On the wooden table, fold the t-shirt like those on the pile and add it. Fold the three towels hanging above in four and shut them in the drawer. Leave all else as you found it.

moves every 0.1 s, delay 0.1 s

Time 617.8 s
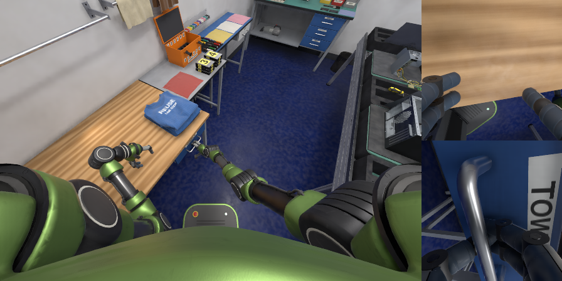C560 R465729376429532563476405521000t500497640i512494642m488496643e534645283 L409678326509598515564483574069t500544646i512457647m488457647e446654243 E500560

Rt500514492i500491495m500489494
Rt500523485i500484489m500481488
R498498501t500520487i500486491m500485490
R501497499t500509496i500499498m500498497
R503495497t500492504i500516504m500515503
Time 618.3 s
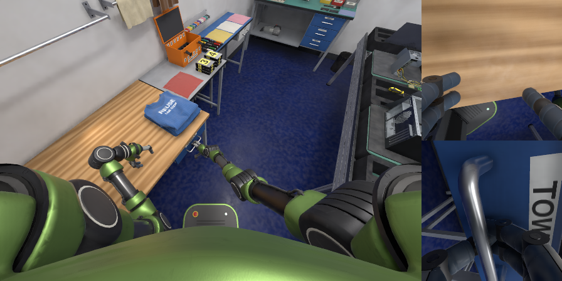C560 R465730376429532563476405521000t500498640i512493642m488495642e534645283 L409678326509598515564483574069t500544646i512457647m488457647e446654243 E500560

R506495496t500487505i500521505m500519504
R507495495t500484506i500520505m500518504
R507496495t500480505i500520505m500515503
R505496496t500490501i500517503m500509501
R503498498t500489499i500524502m500513500
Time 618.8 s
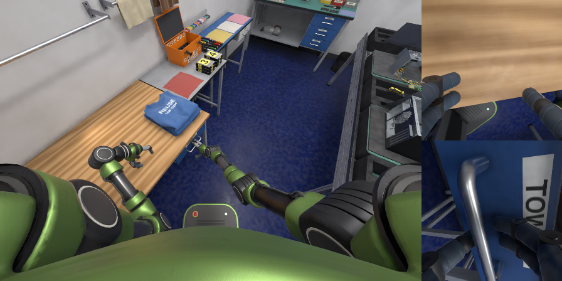C560 R467728375429532563476405520017t500480646i512511645m488516646e537647280 L409678326509598515564483574069t500544646i512457647m488457647e446654243 E500560

Rt500491499i500527501m500513500
Ri500525501
Ri500522501
Ri500519502
Ri500517502
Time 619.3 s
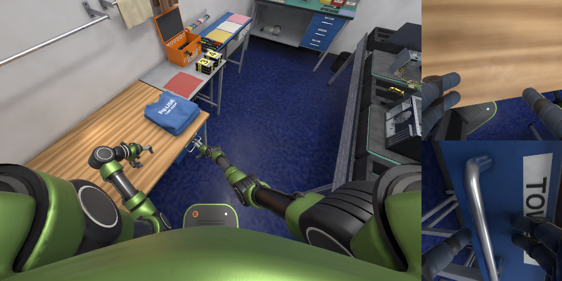C560 R468728374429532563476405520043t500469645i512530644m488530647e537647279 L409678326509598515564483574069t500544646i512457647m488457647e446654243 E500560

Ri500516503
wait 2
R502496498t500499500i500516503m500501500
R507494493t500498500i500517503m500502500
R515491486500500500500i500517503
R522489480t500498500m500502500
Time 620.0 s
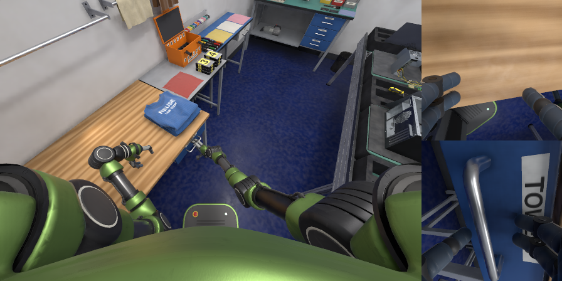C560 R469728374429531563476405520048t500468645i512536646m488531647e538648277 L409678326509598515564483574069t500544646i512457647m488457647e446654243 E500560

R527488474t500498500i500502500
R530486472t500496500i500492499m500504500
R530484472499501499500i500489499
R529483472497502498500t500495500i500493499m500505500
R528482473496503496500
